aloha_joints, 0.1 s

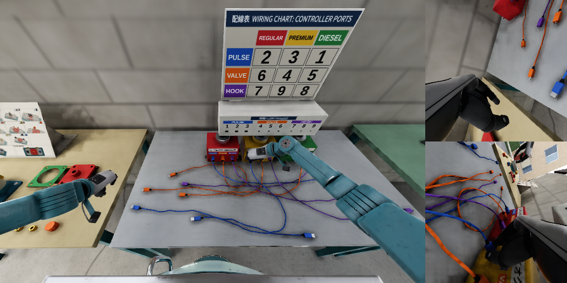R joints 44 29 -45 59 85 -50 -96, 572 -203 62, 42 1 -91, 4 100 3, 1, tips 17 36 124, 16 60 125, 7 45 63. L joints 5 82 -39 126 10 -52 47, 374 412 135, 12 41 -91, -96 28 0, 16, tips 15 -25 125, 15 -69 125, 6 -43 74. Torso joints 405. Base. Head 0 46. Camera 118 0 663, 70 0 -72, 0 -100 0
[0.083, 1.429, -0.680, 2.203, 0.182, -0.906, 0.826, 0.16, 0.015, -0.025, 0.125, 0.015, -0.069, 0.125, 0.006, -0.043, 0.074, 0.766, 0.504, -0.788, 1.035, 1.483, -0.880, -1.669, 0.01, 0.017, 0.036, 0.124, 0.016, 0.060, 0.125, 0.007, 0.045, 0.063, 0.405, 0.000, 0.000, 0.000, 0.000, 0.803]

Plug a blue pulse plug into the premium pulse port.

[0.085, 1.426, -0.680, 2.202, 0.185, -0.907, 0.822, 0.17, 0.015, -0.026, 0.125, 0.015, -0.069, 0.125, 0.006, -0.044, 0.074, 0.774, 0.502, -0.787, 1.022, 1.488, -0.890, -1.698, 0.01, 0.017, 0.057, 0.116, 0.020, 0.038, 0.116, 0.007, 0.044, 0.063, 0.405, 0.000, 0.000, 0.000, 0.000, 0.802]
